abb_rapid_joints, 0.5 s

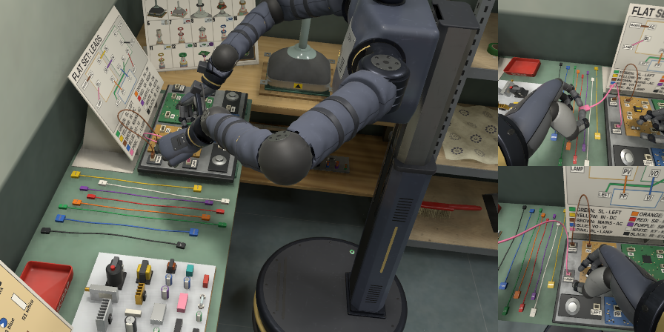R joints 57 35 -81 107 41 -64 105, 497 -19 895, -16 54 -83, 91 -24 -33, 11, tips 15 28 124, 15 66 125, 7 43 74, -10 40 66, -22 40 58. L joints 91 58 -117 119 -141 41 -56, 518 159 962, 5 -60 -80, -91 -35 20, 2, tips 19 -34 107, 19 -56 108, 6 -45 63, -10 -43 56, -22 -42 51. Torso joints 756. Base. Camera 308 1279 1899, 1 -76 -65, -99 -8 7
T_ROB_R: MoveAbsJ [56.7,35.0,-80.9,107.4,41.1,-63.7,104.5], vmax, fine, tool0;
T_ROB_R: g_MoveTo 11.1;
T_ROB_R: Set_thumb [14.8,28.4,124.2];
T_ROB_R: Set_index [15.0,65.8,125.5];
T_ROB_R: Set_middle [6.5,43.1,73.5];
T_ROB_R: Set_ring [-10.3,40.2,65.8];
T_ROB_R: Set_little [-22.0,40.1,58.3];
T_ROB_L: MoveAbsJ [91.4,58.0,-116.6,119.1,-141.2,40.9,-56.4], vmax, fine, tool0;
T_ROB_L: g_MoveTo 1.6;
T_ROB_L: Set_thumb [18.9,-34.0,106.5];
T_ROB_L: Set_index [19.5,-56.3,107.9];
T_ROB_L: Set_middle [6.5,-44.7,62.7];
T_ROB_L: Set_ring [-10.1,-43.4,55.6];
T_ROB_L: Set_little [-21.8,-41.8,51.1];
Set_torso [755.9];
Set_base [0.0,0.0,0.0];

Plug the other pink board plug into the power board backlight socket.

T_ROB_R: MoveAbsJ [58.1,30.7,-70.3,97.1,73.9,-69.7,111.7], vmax, fine, tool0;
T_ROB_R: g_MoveTo 11.2;
T_ROB_R: Set_thumb [14.6,28.2,124.2];
T_ROB_R: Set_index [15.3,65.2,125.0];
T_ROB_R: Set_middle [6.5,43.2,73.3];
T_ROB_R: Set_ring [-10.4,40.1,65.8];
T_ROB_R: Set_little [-21.0,39.1,59.3];
T_ROB_L: MoveAbsJ [82.2,59.2,-110.3,124.3,-160.8,48.8,-37.3], vmax, fine, tool0;
T_ROB_L: g_MoveTo 0.0;
T_ROB_L: Set_thumb [19.4,-40.4,103.1];
T_ROB_L: Set_index [20.0,-51.0,104.9];
T_ROB_L: Set_middle [6.5,-44.7,62.6];
T_ROB_L: Set_ring [-10.5,-42.9,55.7];
T_ROB_L: Set_little [-21.1,-40.9,51.9];
